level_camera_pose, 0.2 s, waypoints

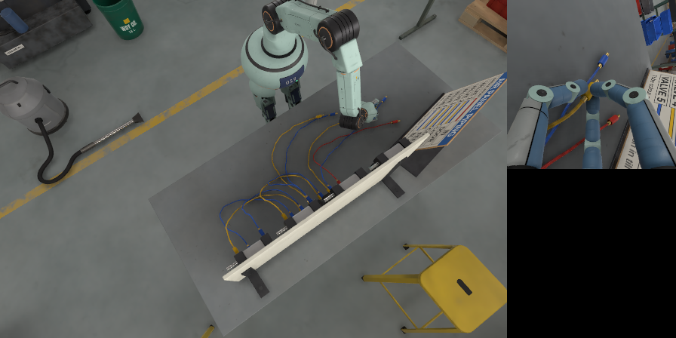R 440 1191 745, 58 58 57, 82 -39 -42, 7, tips 0 -14 145, 7 3 144, -11 9 146. Base. Camera 2083, -8 93 36, 100 8 0
R610798436558558557582461458007t500500500i500500500m500500500 B500500500

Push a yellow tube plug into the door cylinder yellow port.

R610792436558558557582461458000t500504498i497499498m506494496
